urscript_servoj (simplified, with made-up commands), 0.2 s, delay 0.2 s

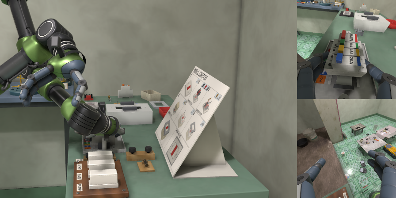R joints -7 3 123 134 78 -26, 504 -365 269, 0 -83 -56, -100 1 0, 104, tips 0 -61 145, 12 60 146, -12 60 146. L joints -39 27 48 117 99 42, 480 92 38, -32 79 -52, 93 38 0, 74, tips 0 45 144, 12 -46 146, -12 -46 146. Torso joints 705. Base. Camera 887 -1170 468, -19 96 -22, 98 20 2
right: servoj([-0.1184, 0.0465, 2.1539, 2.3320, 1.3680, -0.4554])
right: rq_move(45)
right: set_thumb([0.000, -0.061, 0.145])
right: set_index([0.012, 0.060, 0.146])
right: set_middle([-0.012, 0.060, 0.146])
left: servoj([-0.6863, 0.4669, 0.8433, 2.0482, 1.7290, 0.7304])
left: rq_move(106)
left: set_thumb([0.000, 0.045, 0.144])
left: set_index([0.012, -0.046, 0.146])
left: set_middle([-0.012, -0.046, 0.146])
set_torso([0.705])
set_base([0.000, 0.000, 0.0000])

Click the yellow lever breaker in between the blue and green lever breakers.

right: servoj([-0.1185, 0.0455, 2.1539, 2.3321, 1.3675, -0.4542])
right: rq_move(44)
right: set_thumb([0.000, -0.062, 0.145])
left: servoj([-0.6821, 0.4074, 1.0717, 2.0144, 1.7996, 0.5731])
left: rq_move(83)
left: set_thumb([0.000, 0.052, 0.145])
left: set_index([0.012, -0.053, 0.147])
left: set_middle([-0.012, -0.053, 0.147])
set_base([0.000, 0.000, -0.0002])
